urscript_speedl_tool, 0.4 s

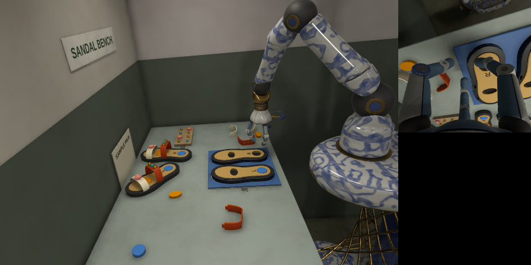R 228 570 1036, 0 100 -1, -74 0 -67, 46, tips 0 -31 146, 27 15 147, -27 15 147. Base. Camera 638, -4 44 90, 100 9 0

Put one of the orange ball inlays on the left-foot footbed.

speedl(in_tool([-0.149, -0.195, 0.008, 0.00, -0.01, -0.34]), a=5)
rq_move(172)
set_thumb([0.000, 0.000, 0.000])
set_index([0.000, 0.000, 0.000])
set_middle([0.000, 0.000, 0.000])
set_base([0.000, 0.000, 0.000])
